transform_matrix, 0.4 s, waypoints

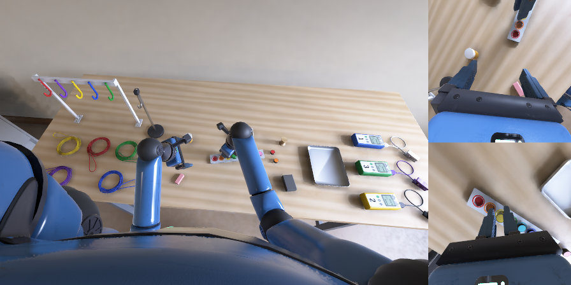R 507 34 39, 11 19 -98, 87 -50 0, 20. L 428 200 121, 45 -24 -86, -83 -47 -30, 94. Camera 97 13 803, 51 10 -85, 19 -98 0
right matrix: 0.489 0.865 0.109 0.507 0.845 -0.502 0.185 0.034 0.215 0.002 -0.977 0.039; gripper: 0.020
left matrix: 0.333 -0.828 0.451 0.428 -0.846 -0.473 -0.244 0.200 0.416 -0.301 -0.858 0.121; gripper: 0.094

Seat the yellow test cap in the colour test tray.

right matrix: 0.490 0.865 0.109 0.507 0.845 -0.501 0.185 0.035 0.215 0.001 -0.977 0.029; gripper: 0.000
